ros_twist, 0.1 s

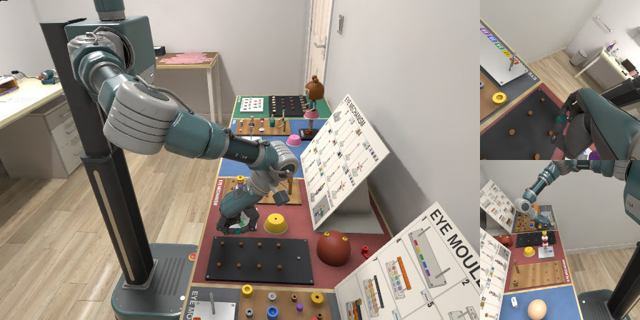R 406 -329 66, 0 0 -100, -98 -20 0, 4, tips 18 34 106, 18 59 107, 6 45 63, -10 43 56, -22 42 51. Base. Camera 473 -872 615, -8 85 -52, 100 8 -4

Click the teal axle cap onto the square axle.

twist: {linear: {x: 0.003, y: 0.061, z: 0.217}, angular: {x: 0.00, y: 0.00, z: 0.00}}
gripper: {position: 0.000}
thumb: {thumb_x: 0.000, thumb_y: 0.000, thumb_z: 0.000}
index: {index_x: 0.000, index_y: 0.000, index_z: 0.000}
middle: {middle_x: 0.000, middle_y: 0.000, middle_z: 0.000}
ring: {ring_x: 0.000, ring_y: 0.000, ring_z: 0.000}
little: {little_x: 0.000, little_y: 0.000, little_z: 0.000}
cmd_vel: {linear: {x: 0.000, y: 0.000}, angular: {z: 0.00}}
